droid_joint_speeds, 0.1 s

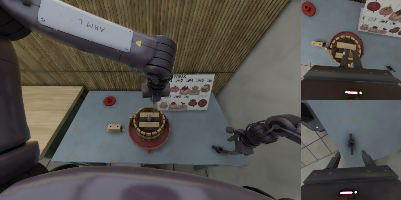R joints 100 93 -125 113 -67 -10 -145, 324 -432 121, 0 0 -100, 96 -29 0, 66. L joints 131 12 -115 112 -66 18 -163, 444 18 345, 25 5 -97, 17 -98 -1, 14. Torso joints 808. Base. Camera 130 5 733, 62 7 -78, 10 -99 0

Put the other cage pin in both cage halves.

[0.00, 0.00, 0.00, 0.01, 0.00, 0.00, 0.00, 0.40, -0.17, -0.60, 0.12, -0.34, 0.02, -0.05, 0.16, 1.00, 0.000, 0.000, 0.000, 0.00]
